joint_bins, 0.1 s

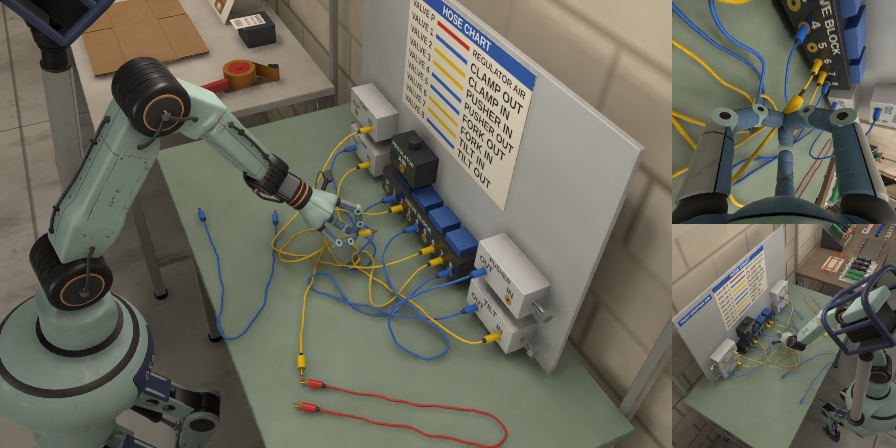R joints -34 20 121 70 -36 4, 505 210 83, 76 -9 -65, 37 -76 54, 1, tips 0 -9 133, 6 4 129, -8 7 133. Torso joints 221. Base. Camera 447 -811 1105, 1 72 -70, 100 -2 0

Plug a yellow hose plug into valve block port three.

131 135 118 114 138 127 0 128 128 128 128 128 128 128 128 128 128 128 128 128
